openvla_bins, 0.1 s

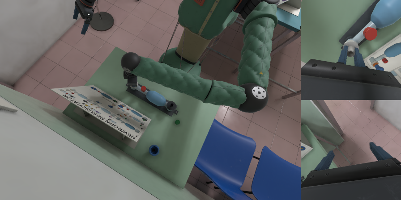R -401 -428 789, -58 51 63, -49 -84 22, 110. L -96 -100 803, -6 29 95, 2 96 -29, 20. Base. Camera 1630, 6 -29 -95

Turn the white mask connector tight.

128 128 128 128 128 128 255 128 128 128 128 128 128 0 128 128 128
